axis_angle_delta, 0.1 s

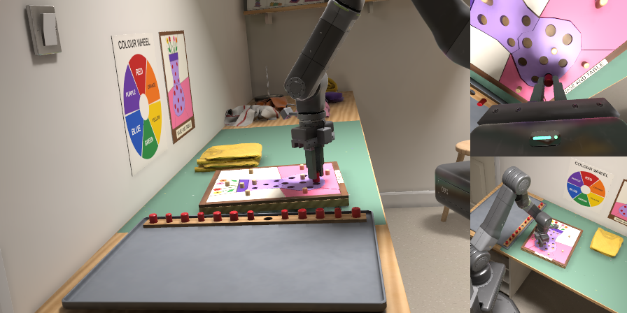R 389 -294 58, 0 0 -100, -81 -58 0, 17. Base. Camera 733 960 420, -11 -97 -23, -98 14 -10

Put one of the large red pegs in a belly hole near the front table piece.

position: 0.0 0.0 -0.3; gripper: 1.0
